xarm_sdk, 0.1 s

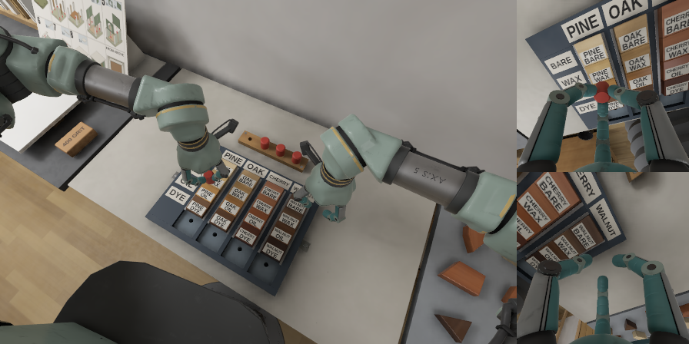R 461 -167 87, 0 0 -100, 34 -94 0, 35, tips 0 -26 146, 21 12 146, -22 12 146. L 440 104 93, 1 0 -100, 1 -100 0, 19, tips 0 17 146, 16 -9 146, -15 -9 146. Base. Camera 212 -118 655, 43 17 -88, 34 -94 -2
right.set_servo_cartesian([460.9, -166.9, 87.1, -179.8, 0.0, 19.9])
right.set_gripper_position(208)
right.move_thumb(0.0, -26.4, 146.0)
right.move_index(21.4, 12.2, 145.5)
right.move_middle(-21.7, 12.5, 145.6)
left.set_servo_cartesian([439.8, 104.0, 93.4, -179.8, -0.5, 0.5])
left.set_gripper_position(115)
left.move_thumb(0.0, 16.8, 146.0)
left.move_index(16.2, -9.3, 145.9)
left.move_middle(-15.0, -8.7, 145.5)
base.move(0.0, 0.0, 0.0)

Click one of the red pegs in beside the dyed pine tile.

right.set_servo_cartesian([460.8, -166.7, 87.3, -179.9, -0.1, 20.0])
right.set_gripper_position(238)
right.move_thumb(0.0, -27.8, 146.4)
right.move_index(24.2, 13.7, 146.3)
right.move_middle(-24.7, 14.0, 146.3)
left.set_servo_cartesian([369.2, 116.9, 89.9, -179.9, -0.1, 15.3])
left.set_gripper_position(26)
left.move_thumb(0.0, -6.6, 132.6)
left.move_index(-12.1, 8.2, 125.5)
left.move_middle(11.5, 7.8, 126.1)
